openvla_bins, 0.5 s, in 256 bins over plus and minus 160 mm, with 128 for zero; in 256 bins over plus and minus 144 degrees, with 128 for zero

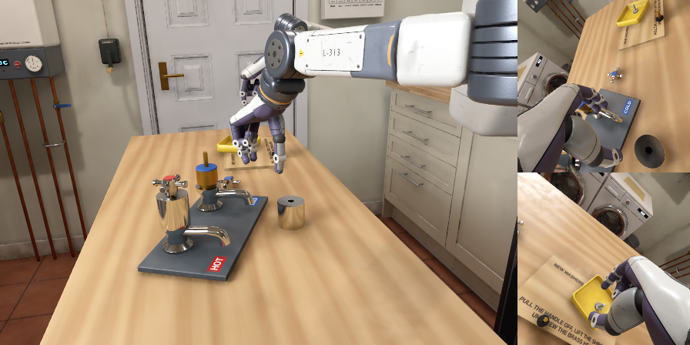R -6 -195 1140, 4 94 35, -99 8 -10, 25, tips 15 19 125, 15 74 125, 7 44 74, -10 41 66, -22 39 59. L 9 -22 751, 5 94 35, 63 24 -74, 70, tips 15 -5 125, 24 -89 126, 6 -89 126, -10 -41 65, -22 -40 58. Base. Camera 368, -4 -94 -35

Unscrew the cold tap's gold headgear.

128 128 128 128 128 128 67 128 128 128 128 128 128 128 128 128 128 128 128 128 128 128 72 100 141 129 164 141 185 128 128 128 128 128 128 128 128 128 128 129 128 129 128 129 128 128 128
